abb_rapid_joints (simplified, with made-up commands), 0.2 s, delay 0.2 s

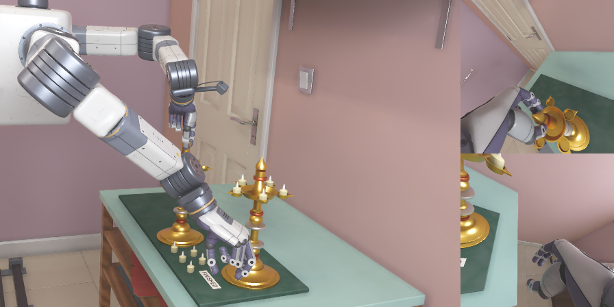R joints 78 98 -118 116 24 -40 87, 379 -521 932, 0 0 -100, 86 -50 0, 34, tips 15 22 124, 24 71 125, 6 72 126, -10 40 66, -21 39 60. L joints 93 -9 -100 89 82 -115 161, 440 -77 1090, 0 0 -100, -42 -91 0, 26, tips 15 -26 124, 24 -67 125, 6 -67 125, -10 -40 66, -21 -39 60. Torso joints 824. Base. Camera -83 -1474 1440, 41 88 -24, 91 -40 8
T_ROB_R: MoveAbsJ [78.2,98.1,-118.0,115.6,24.2,-40.2,87.0], v10, fine, tool0;
T_ROB_R: g_MoveTo 34.1;
T_ROB_R: Set_thumb [15.0,22.4,124.5];
T_ROB_R: Set_index [23.7,71.1,125.3];
T_ROB_R: Set_middle [6.2,71.8,125.6];
T_ROB_R: Set_ring [-9.9,40.4,65.9];
T_ROB_R: Set_little [-21.5,39.0,59.6];
T_ROB_L: MoveAbsJ [93.3,-9.3,-99.6,88.7,81.9,-115.2,160.8], v10, fine, tool0;
T_ROB_L: g_MoveTo 26.0;
T_ROB_L: Set_thumb [15.1,-26.0,124.0];
T_ROB_L: Set_index [23.8,-67.0,125.5];
T_ROB_L: Set_middle [6.2,-67.0,125.4];
T_ROB_L: Set_ring [-9.9,-40.1,65.8];
T_ROB_L: Set_little [-21.4,-39.3,59.6];
Set_torso [823.5];
Set_base [0.0,0.0,0.0];

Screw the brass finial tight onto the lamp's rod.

T_ROB_R: MoveAbsJ [78.1,97.9,-118.4,115.3,23.6,-39.9,87.7], v10, fine, tool0;
T_ROB_R: g_MoveTo 34.0;
T_ROB_R: Set_thumb [15.1,21.9,124.5];
T_ROB_R: Set_index [23.7,71.7,125.3];
T_ROB_R: Set_middle [6.3,72.0,125.6];
T_ROB_R: Set_ring [-9.9,40.5,66.0];
T_ROB_R: Set_little [-21.3,38.9,59.6];
T_ROB_L: MoveAbsJ [94.0,-10.0,-100.5,87.3,83.8,-114.5,162.7], v30, fine, tool0;
T_ROB_L: g_MoveTo 16.2;
T_ROB_L: Set_thumb [15.2,-30.4,125.1];
T_ROB_L: Set_index [23.8,-58.0,125.5];
T_ROB_L: Set_middle [6.2,-64.8,124.7];
T_ROB_L: Set_ring [-9.9,-40.1,65.9];
T_ROB_L: Set_little [-20.8,-39.1,58.8];
Set_torso [826.6];
